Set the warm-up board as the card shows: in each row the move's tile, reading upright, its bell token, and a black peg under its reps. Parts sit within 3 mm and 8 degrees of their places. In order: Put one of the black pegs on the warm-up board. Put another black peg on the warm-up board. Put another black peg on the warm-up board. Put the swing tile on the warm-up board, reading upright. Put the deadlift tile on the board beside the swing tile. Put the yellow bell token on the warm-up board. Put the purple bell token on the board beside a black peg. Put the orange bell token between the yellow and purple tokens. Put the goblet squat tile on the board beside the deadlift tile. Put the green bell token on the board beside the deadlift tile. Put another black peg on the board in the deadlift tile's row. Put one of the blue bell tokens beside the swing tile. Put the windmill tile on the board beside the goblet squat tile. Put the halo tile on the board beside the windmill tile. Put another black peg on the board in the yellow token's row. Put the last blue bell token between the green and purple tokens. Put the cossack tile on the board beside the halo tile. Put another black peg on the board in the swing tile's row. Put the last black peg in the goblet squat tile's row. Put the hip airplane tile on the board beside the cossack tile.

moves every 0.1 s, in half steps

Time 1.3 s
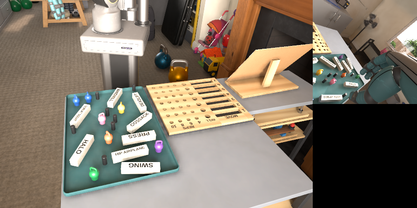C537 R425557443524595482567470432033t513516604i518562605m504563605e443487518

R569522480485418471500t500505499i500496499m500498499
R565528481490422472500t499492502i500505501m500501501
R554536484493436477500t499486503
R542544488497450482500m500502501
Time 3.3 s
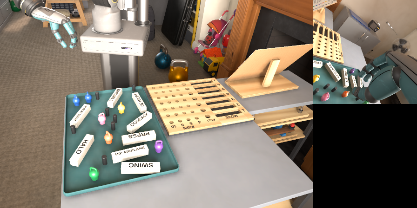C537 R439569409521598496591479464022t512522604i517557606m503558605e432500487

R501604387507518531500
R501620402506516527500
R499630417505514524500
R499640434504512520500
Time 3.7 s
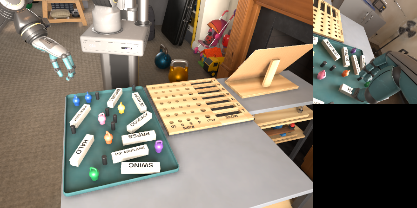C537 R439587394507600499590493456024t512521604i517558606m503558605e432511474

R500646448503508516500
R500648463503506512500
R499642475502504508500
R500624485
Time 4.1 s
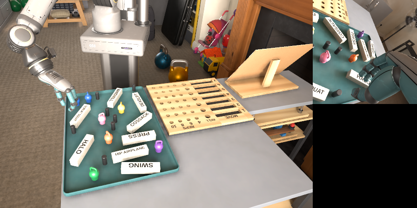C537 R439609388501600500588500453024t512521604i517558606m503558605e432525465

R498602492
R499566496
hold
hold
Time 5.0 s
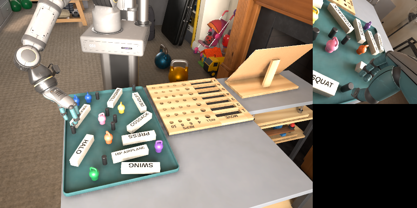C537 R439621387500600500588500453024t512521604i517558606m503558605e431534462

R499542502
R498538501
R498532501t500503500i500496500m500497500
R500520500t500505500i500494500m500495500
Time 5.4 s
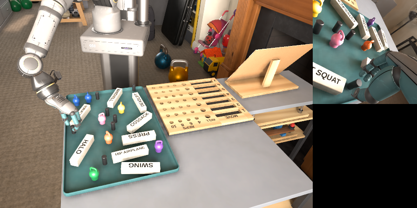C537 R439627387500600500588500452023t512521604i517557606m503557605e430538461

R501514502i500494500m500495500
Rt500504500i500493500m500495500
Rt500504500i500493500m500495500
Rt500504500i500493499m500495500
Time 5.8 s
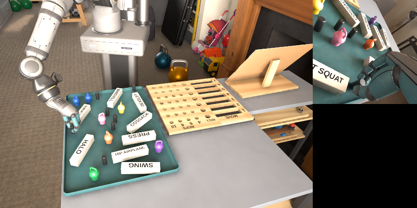C537 R439629388500600500588500452011t513526604i517550606m503551605e430539461

Rt500499500i500498499m500495500
Rm500495500
Rm500494500
R498496501t501505499i500497499m500500499
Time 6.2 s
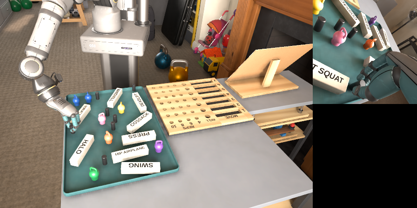C537 R439629388500600500588500452010t512524605i518548605m503545606e430539461

R498480501t501511498i500494499m500500499
R500462500t500510498i500495499
R512440507m500498499
R529428514i499493498
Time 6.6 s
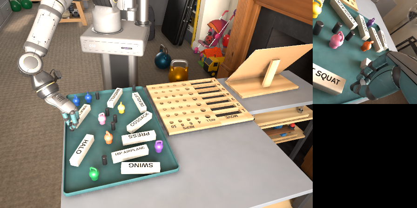C537 R439625388500600500588500452007t512527605i518548606m503547606e430536461

R563432530m500497498
R592448546i499493497e544412529
R615466558t501509497
R625478564t502511497i500493497
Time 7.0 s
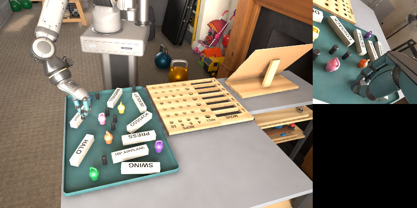C537 R451616393500600500588500452007t512527605i518547605m503546605e436522465

R627484565m501497499
R629488565i499492497
R630490567i499492497
R630494567
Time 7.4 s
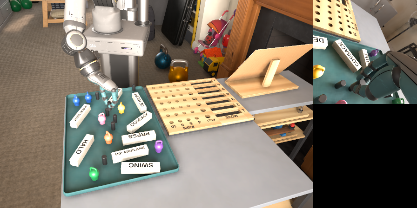C537 R471614403500600500588500452007t512527605i518547605m504547605e442513470

R630496567
R629498565
R629498565
R629500565t501509497i499493497e548486513
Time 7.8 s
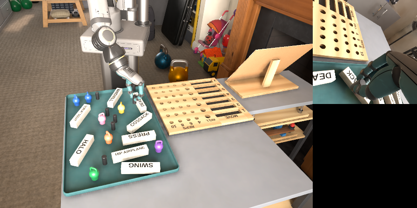C537 R491613413500600500588500452007t512527605i518547605m504547605e448509473

R629502565t501508498i499494498m500498499
R630504567500498500500
R627508565
R627508565
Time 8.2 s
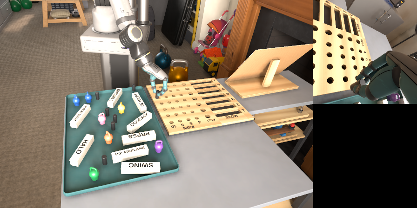C537 R512614423500600500588500452007t512527605i518547606m504547605e456508475

R625512564
R622516561
R605522553
R583528541
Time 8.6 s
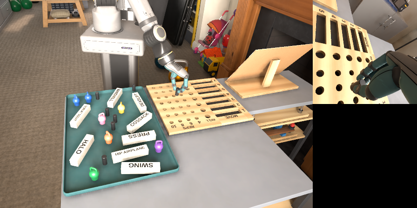C537 R531617433500600500588500453007t512527605i518547606m504547605e464511474

R551530527
R527526513
R509518504
R502508499
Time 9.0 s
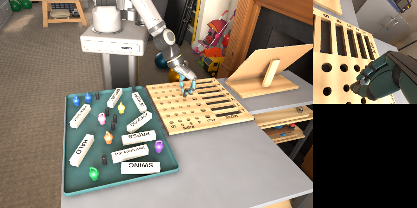C537 R537621437500600500588500453007t512527605i518547606m504547605e465517470

hold
hold
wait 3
R496498501
hold
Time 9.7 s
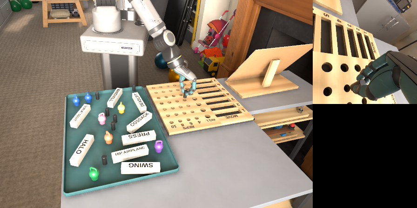C537 R537622436500600500588500453007t512527605i518547606m504547605e465517470

hold
hold
R498506501503500497500
R499512502507500494500
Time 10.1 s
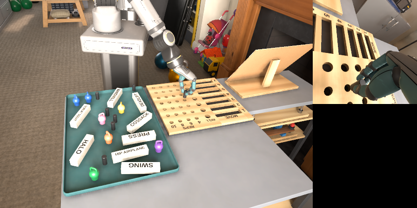C537 R537622437500600501588500453007t512527605i518547606m504547605e464518470

R498516501508500491500
R500514500
R498514499
R500512500
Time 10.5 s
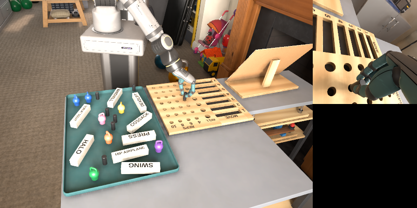C537 R537625437503600504588499453007t512527605i518547606m504547605e461521466

R498510501
R500508500
R498508501
R498508499
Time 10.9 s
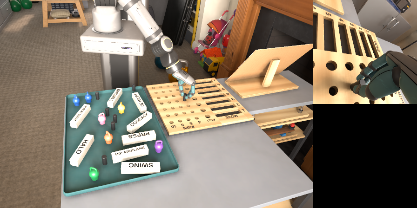C537 R537626437504600504588499453007t512527605i518547606m504547605e460524465

hold
hold
hold
hold
R500502500t502508498i499493497m500499500
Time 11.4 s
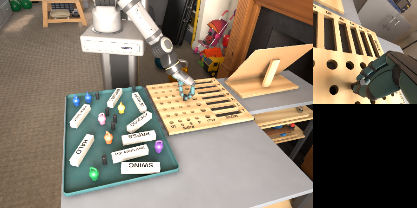C537 R537627437504600504588499453007t512527605i518547606m504547605e460524464

R500504500t502506499i500495498
R498506501t501502500i500498500
R498504501t500499500i500501500m500500499
Ri500501500m500501500
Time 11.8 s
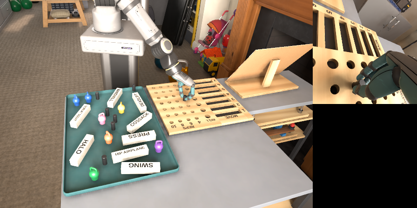C537 R537628437504600504588499453009t513526605i518548606m504547605e459525464

Rt500498500i500502500m500503500
Rt500498500i500503500m500503500
R498500501t500495500i500507500m500507500
Rt500497500i500507500m500507500
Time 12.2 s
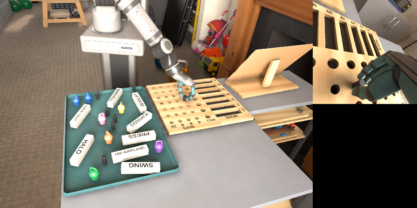C537 R537628437504600504588498453018t512522605i518553606m504552605e459526464

hold
Rt500501500
R498496501
R498482499
R493464498500502500500t500499500m500501500
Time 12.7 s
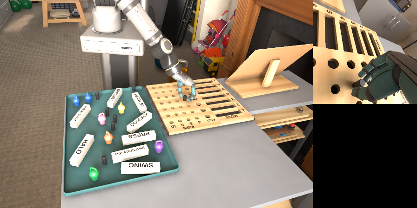C537 R537628437504600504588499453021t512522605i518557606m504556605e459525464

R470448490498506501500i500501500
R442442479499512502500m500501500
R406446469499518502500
R383454461499524502500
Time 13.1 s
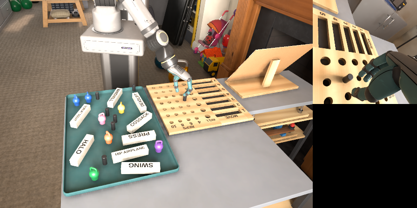C537 R531620434503600503586499449023t512521605i518557606m504557605e457516468

R369466457499526502500
R362476455499528502500e404476520
R360484455501528502500
R358488456501528502500
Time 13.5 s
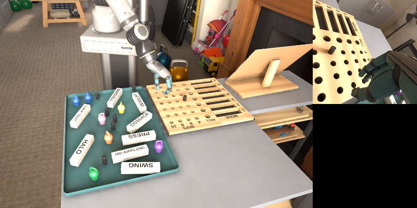C537 R510615427502600502577499437023t512521605i518558606m504557605e442512471

R358494454499528502500
R358498454499528502500
R359504453499528502500
R360506455499528502500
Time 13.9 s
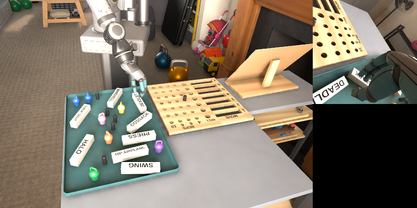C537 R488614420502600501567499426023t512521605i518558606m504557605e430510475

R366512455499526502500
R374518460499524502500
R397526467499520502500
R424530476501516502500
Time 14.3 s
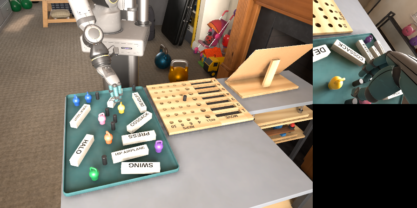C537 R468617414501600500556500417023t512521605i518558606m504557605e422512478

R454524484
hold
hold
hold
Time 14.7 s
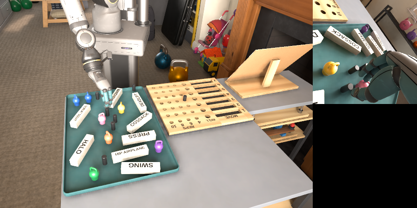C537 R463620412500600500553500415023t512521605i518558606m504557605e419514477

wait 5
R502500499
hold
hold
hold
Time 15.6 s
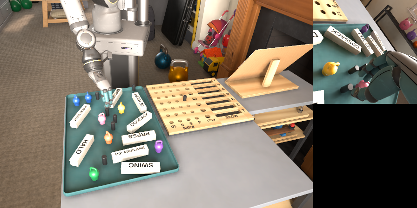C537 R463620412500600500553500415023t512521605i518558606m504557605e419514477

hold
R498510501
R498520501
R498534501e462544490
R498542501e459554489
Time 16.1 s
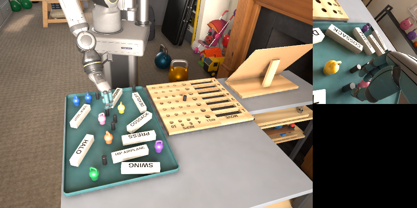C537 R463622412500600500553500415023t512521605i518558606m504557605e417517476

R499540502e462552490
R498532501498500501500t500505500i500495500m500497500e475540493
R500520500t500507500i500493500m500495500
R500512500t500507500i500493500m500495500
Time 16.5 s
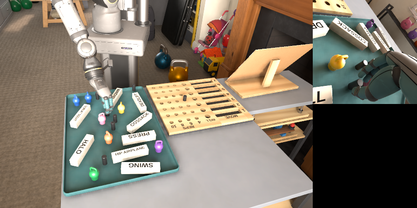C537 R463628412500600500553500415017t512525605i518554606m504555606e413524475

Rt500507499i500492499m500494499
Rt500507499i500492499m500494499
Rt500501499i500498499m500495500
Rm500496500
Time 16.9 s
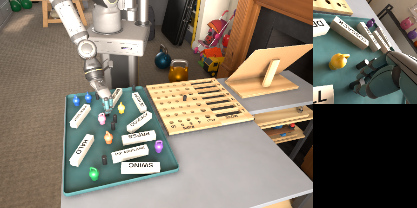C537 R463629412500600499553500415008t512528605i518549606m504548605e412525474

Rt501503499i499497499m500500501
Rt501508498i499493498m500501499
R498498501t501512497i499491498m500500499
R498482501t501511497m500498498
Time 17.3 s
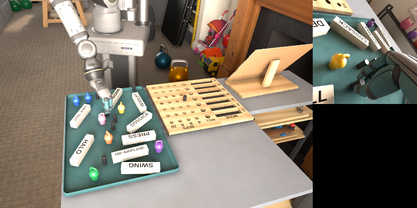C537 R463629412500600499553500415007t512529605i518549606m504548605e412525474

R502460499
R513434500
R532420503t502510497
R567426510
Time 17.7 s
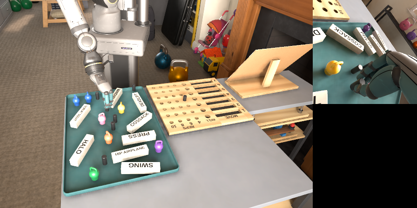C537 R464621412500600499553500415007t511529605i518549606m503548604e417517477

R603440516i499491496
R629462521e571474488
R642478521t503511497e569492478
R646490522502500499500e566508468
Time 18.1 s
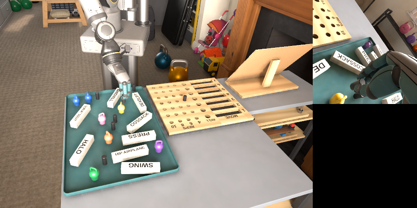C537 R482613415500600499553500415007t511529605i517549606m503548604e429510476

R647498524i500490497
R644508523
R638516523
R618528518t502512496
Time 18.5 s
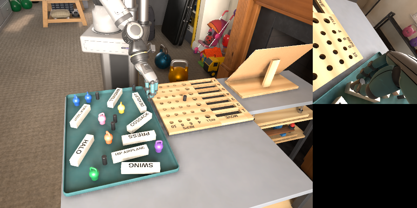C537 R504614418500600500553500415006t512529605i519549606m503548604e440513470

R592536515m500497499e548552463
R555538509
R528532504
R509520502
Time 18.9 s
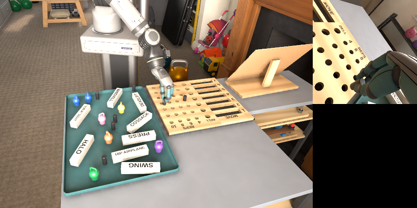C537 R516620420500600500553501415006t511530604i519549606m503548605e446521465

hold
hold
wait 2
R498500501
R498502501
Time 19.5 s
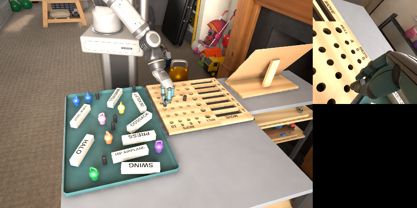C537 R516621420500600500553500415006t511530604i519549606m503548605e447522465

R496508501499500496500
R497514503498500492500
R497516503497500490500
R499516502
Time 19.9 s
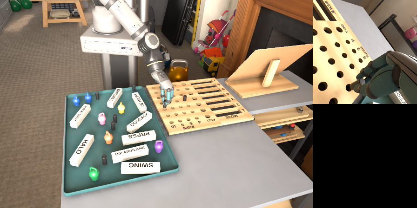C537 R516623420502600499553498415006t511530604i519549606m503548605e445524464

R499514502
R498512501
R498510501
R500510500
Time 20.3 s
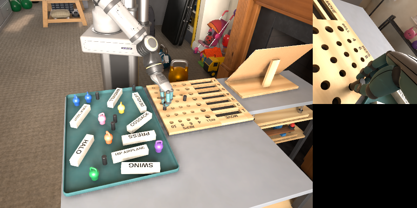C537 R516625421504600499553497415006t511530604i519549606m503548605e444526463

R500508500
R500508500
hold
hold
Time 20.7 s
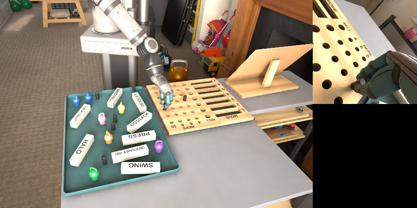C537 R516626421504600499553497415006t511530604i519549606m503548605e444527462

Rt503511497i498489496
hold
hold
R498502499
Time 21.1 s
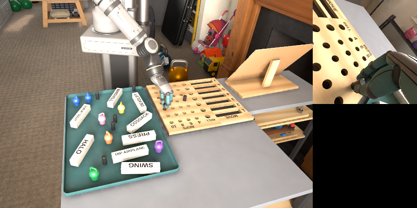C537 R516627421504600499553497415006t511529605i518548606m503547604e444527462

R498506499t503510497i499492497m500498499
Rt501503499i500497499m500499500
R498506501t500499500i500501500m500501500
Rt500499500i500501500m500502500
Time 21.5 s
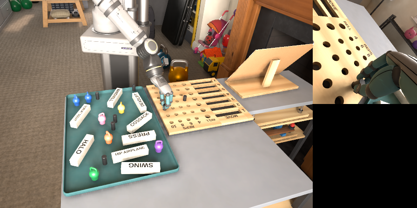C537 R516628420504600499553497415008t512528605i518549606m503548605e444528462

Rt500498500i500502500m500503500
Rt500498500i500502500m500503500
Rt500495499i500507499m500506500
hold
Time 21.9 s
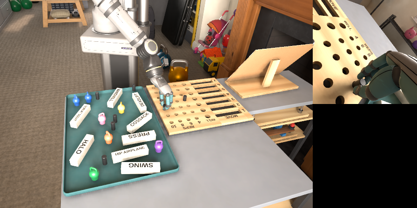C537 R516628421504600499553497415014t511525605i518553606m503552605e444529462

Rt501497500i500504500
R499496498i500501500m500502501
R495484497
R488468493500502500500t501499500i500501500m501502501
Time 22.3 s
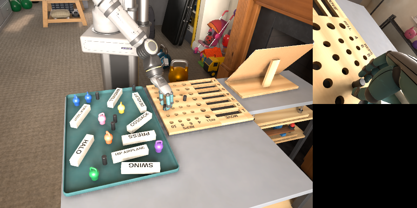C537 R516627420504600499553497415021t512522605i518556606m503556605e444528462

R470452484501506502500
R449442469501510502500i500501500
R422444454501512502500e472446531
R402450443502516501500e466450533
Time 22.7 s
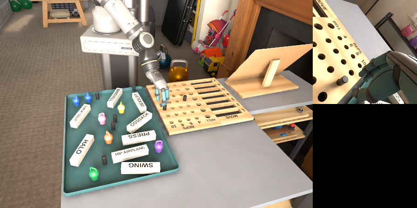C537 R510620417503600499549497413023t513521605i518557606m504557606e442520466

R387462435501518502500e467462528
R382474430501520504500e473472522
R379486427501520504500
R379494427501520504500
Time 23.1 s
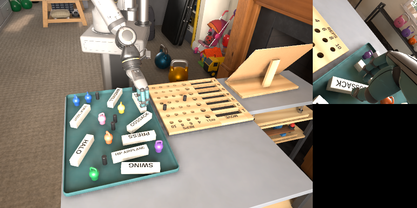C537 R492615406502600499540499409023t513521605i518557606m504557606e437515470

R384506432501518502500
R394514437501518502500
R415526450501514502500
R437532462501510502500
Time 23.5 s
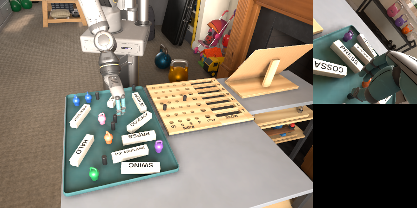C537 R476617396501600500532500405023t513521605i518557606m504557606e435516469

R462526478501506502500
hold
hold
hold
